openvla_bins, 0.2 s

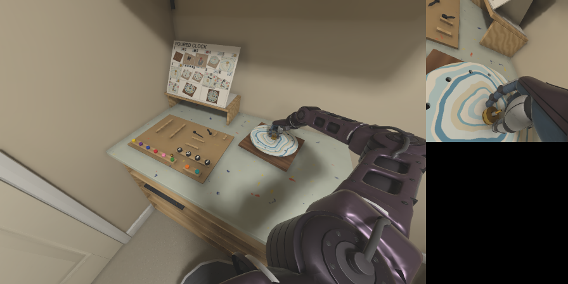R 308 -30 710, 0 73 69, -36 -64 68, 4, tips 0 28 105, 26 50 105, 6 38 58, -9 35 52, -18 34 47. Base. Head -34 44. Camera 530, 0 -72 -69

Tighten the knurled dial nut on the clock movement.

128 128 128 128 128 128 0 133 129 128 126 125 127 128 128 128 128 128 128 128 128 128 128 128 128 128 128
